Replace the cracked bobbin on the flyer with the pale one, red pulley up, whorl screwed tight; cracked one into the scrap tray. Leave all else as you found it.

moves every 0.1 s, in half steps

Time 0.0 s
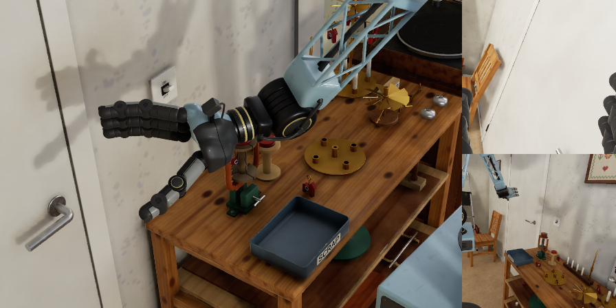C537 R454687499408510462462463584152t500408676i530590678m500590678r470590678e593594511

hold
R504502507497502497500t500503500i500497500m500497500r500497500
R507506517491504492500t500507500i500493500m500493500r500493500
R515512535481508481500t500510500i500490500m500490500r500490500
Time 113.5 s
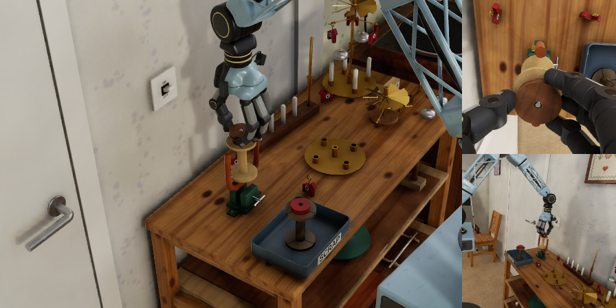C537 R497751614501600500580499441049t500462676i530514679m500534678r470519679e556612543

hold
hold
Rt500490500i500507499m500511500r500508499
Rt500485500m500512500r500506499
Rt500480499i500507499m500512500r500506498
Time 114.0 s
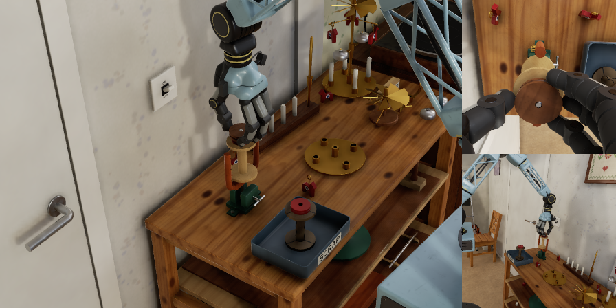C537 R497751614500600500579500439060t500457676i530519679m500541678r470524678e556612542

Rt500490500i500507499m500508500r500509500
Rt500502500i500508499m500501500r500508501
Rt500508500i500510500m500498500r500505501
Rt500508500i500511501r500501501
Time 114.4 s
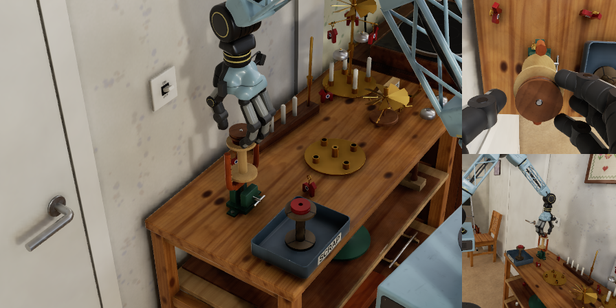C537 R497751613500600500580500440072t500450676i530528678m500546678r470532678e556612542

Rt500504500i500505501r500501500
Rt500501500
Ri500499500
hold
hold
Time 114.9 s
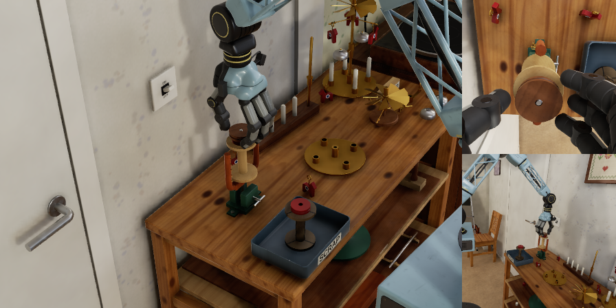C537 R497751613500600500580500440068t500454676i530533679m500545678r470532678e556612542

R500500500500462500500t500499500
R500500500500424500500
R503500501500402500500
R503500501500398500500
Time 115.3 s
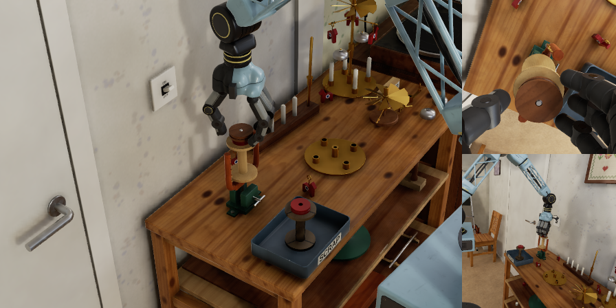C537 R497751613501600500599499486068t500454676i530533679m500545678r470532678e559612545

R500500500500398500500e530498528
R500500500500400500500
R501498502500402500500
R500498500498402501500
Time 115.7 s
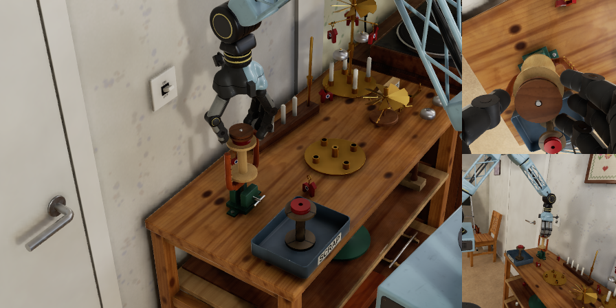C537 R497751613501600500585499553068t500453676i530533679m500545678r470533678e564612550

R500500500498402501500
R500502500500402500500
R500500500500402500500
R499500498500400500500e526502529
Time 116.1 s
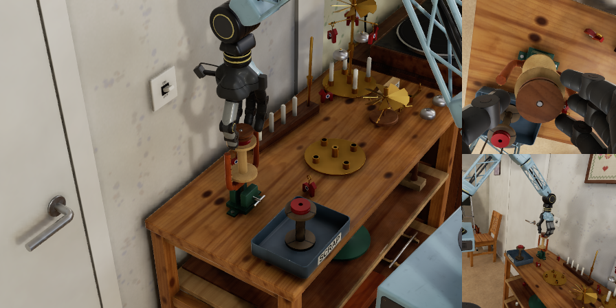C537 R497751613500600500531500595068t500453676i530533679m500545678r470533678e568612555

R501500502500400500500
R503500501500400500500
R500498500500400500500
R499500498500400500500
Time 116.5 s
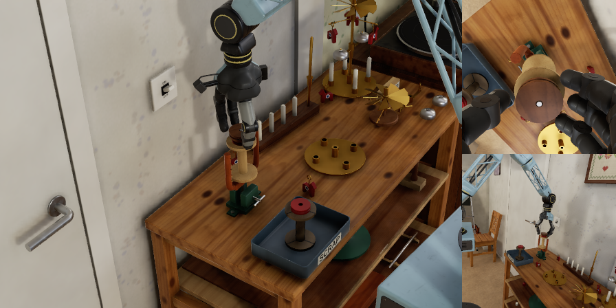C537 R497751613500600501470499596068t500453676i530533679m500545678r470533678e573612560

R501500502500398500500
R500500500499398498500e528510535
R500498500499398498500
R500500500498398501500
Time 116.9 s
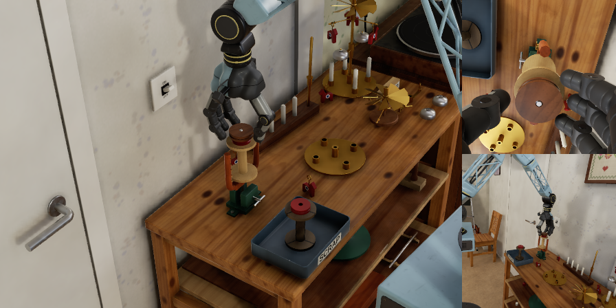C537 R497751613500600501411500545068t500453676i530533679m500545678r470533678e578614567

R501500502498396501500
R502500499500396500500
R500500500500398500500
R500502500500398500500
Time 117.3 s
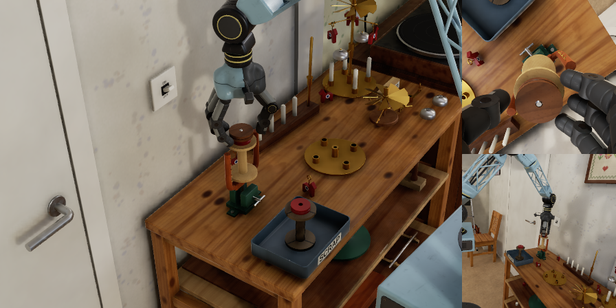C537 R497751613500600500403500475068t500453676i530533679m500545678r470533678e584616573

R501500502500398500500e530520541
R500502500500398500500
R500500500500398500500
R500500500500398500500
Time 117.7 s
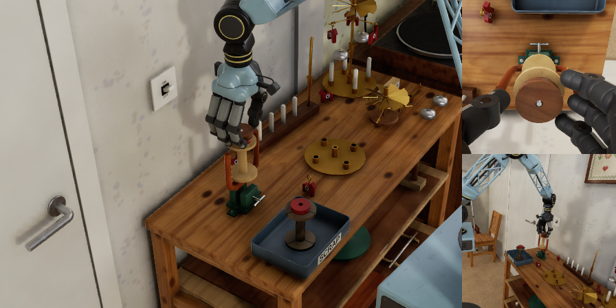C537 R497751613500600500444500417068t500453676i530533679m500545678r470533678e590620581

R500500500500396500500e530528541
R502500499500396500500
R500500500500398500500
R500500500502398499500e529536543
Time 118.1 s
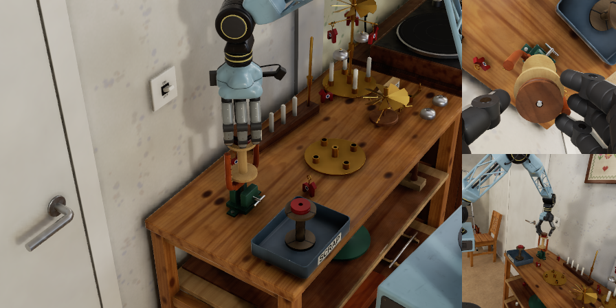C537 R497751613500600500504500400068t500453676i530533679m500545678r470533678e596626589

R500502500502398499500
R501502502500400500500
R500500500499402498500
R500500500499402498500
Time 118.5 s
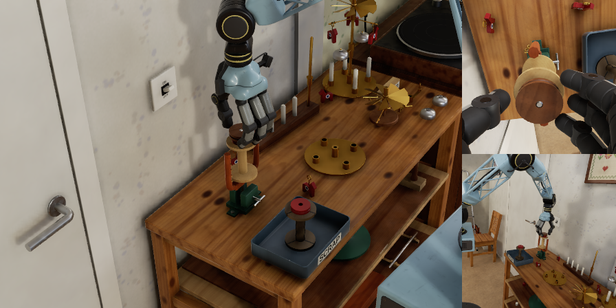C537 R497751613500600500574500433068t500453676i530533679m500545678r470533678e601634597

R500500500500416500500
R500500500500452500500e514524523
hold
hold
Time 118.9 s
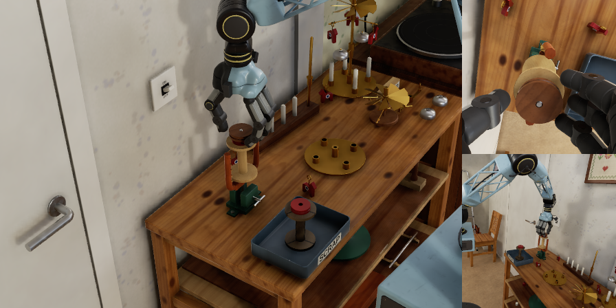C537 R497751613500600500591500458068t500453676i530533679m500545678r470533678e604639602

hold
Rt500506500i500494499m500494500r500494499
Rt500514500i500492501m500490500r500493501
Rm500490500r500493501
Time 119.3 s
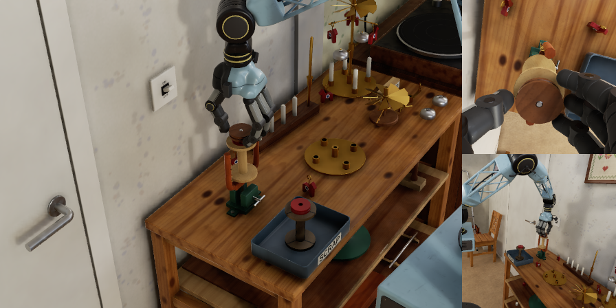C537 R497751613500600500590500457054t500461676i530527679m500539678r470528679e603639602

Ri500492501m500490500r500493501
Rt500509500i500490499m500490500r500491500
Rt500513499i500490499m500490500r500490499
Rt500517498i500492499m500488499r500490499
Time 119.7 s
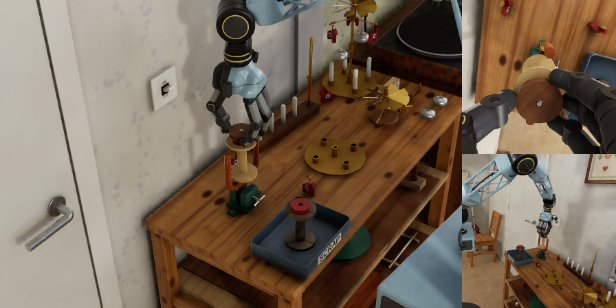C537 R497751613500600500590500457050t500463677i530520679m500536679r470522680e603638602

Rt500521496i500489498m500486498r500489498
Rt500524494i500487497m500485497
Rt500526492i500485495
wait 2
R502504499500538500500t500504499i500495498m500497499
R502504499500576500500r500489498
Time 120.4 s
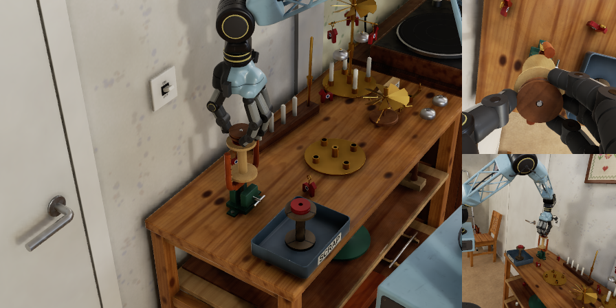C537 R497751613500600500587500450050t500463677i530518680m500536679r470520680e603638601

R500502500500596500500t500504499
R498502501501598502500t500504499r500489498
R498502501501602502500t500504498r500488497
R498502501500604500500t500512497i500492497m500494498r500490496e474466460
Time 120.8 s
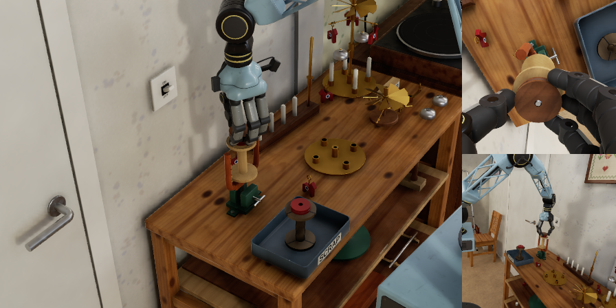C537 R497751613500600500537500407052t500460677i530518679m500536679r470517681e598629593

R499502503500604500500t500522493i500488495m500489497r500486494
R499502503500604500500t500532490i500484494m500485496r500482492
R499500503502604499500
R499500503502604499500i500484494e471472461
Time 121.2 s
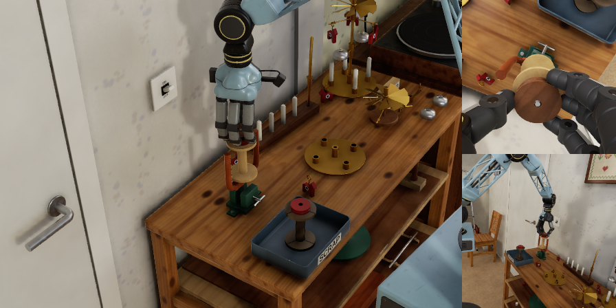C537 R497751613500600499475499403049t500462676i530517679m500534678r470516680e592623584

R500500500500604500500
R501500502500604500500
R500500500500602500500
R500500500502602499500
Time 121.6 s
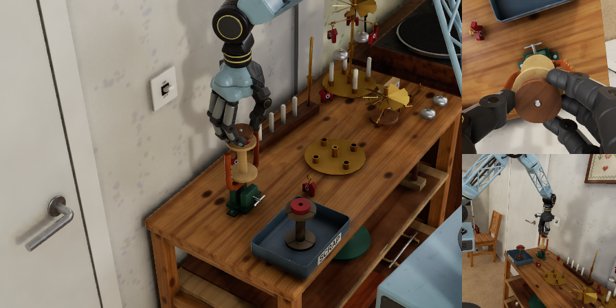C537 R496751613500600499412500452049t500462676i530517679m500534678r470516680e586618577

R500500500502602499500
R500500500500604500500
R500500500500604500500e476488470
R500500500500602500500
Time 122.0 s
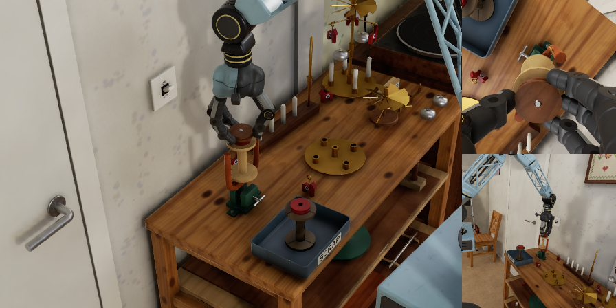C537 R496751613500600500402500522049t500462676i530517679m500534678r470516680e581615570

R500500500500602500500
R499500498500602500500
R499500498500602500500
R497500499500602500500
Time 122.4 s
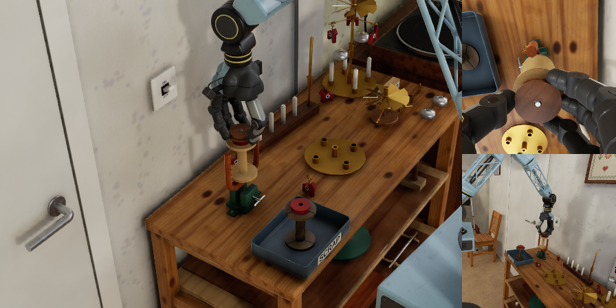C537 R497751614500600500440500580049t500462676i530517679m500534678r470516680e575613563

R497500499500602500500
R497500499500602500500e477496476
R497500499500602500500
R497500499500604500500
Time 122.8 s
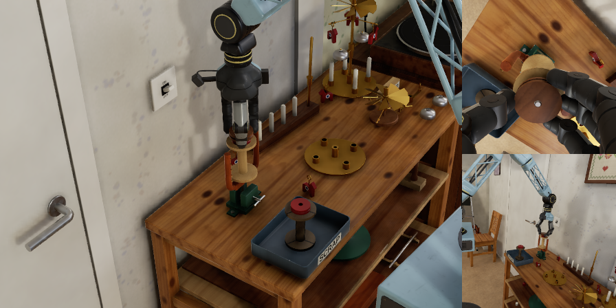C537 R497751614500600500499500600049t500462676i530517679m500534678r470516680e571612558

R497500499500604500500
R497500499500602500500
R497500499500602500500
R497500499500600500500
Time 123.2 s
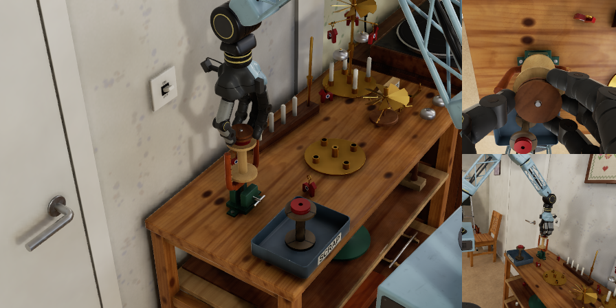C537 R497751614500600500572500570049t500462676i530517679m500534678r470516680e565612552

R497500499500586500500
R497500499501568502500e490500489
R498500501501556502500
R498500501500552500500
